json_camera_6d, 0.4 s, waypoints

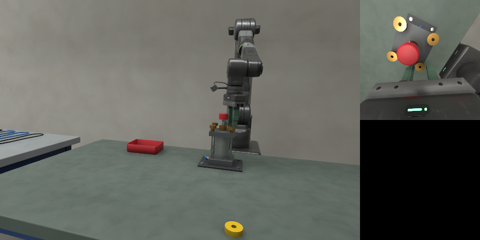R 215 16 904, -3 99 14, -21 -14 97, 30. Base. Camera 300, 3 -99 -14
{"arm": {"position": [0.215, 0.016, 0.904], "rotation": [-0.978, -0.001, -0.209, -0.207, -0.144, 0.968], "gripper": 0.030}, "base": [0.000, 0.000, 0.000]}

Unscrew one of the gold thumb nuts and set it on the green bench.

{"arm": {"position": [0.215, 0.015, 0.904], "rotation": [-0.724, -0.120, 0.680, 0.690, -0.084, 0.719], "gripper": 0.030}, "base": [0.000, 0.000, 0.000]}
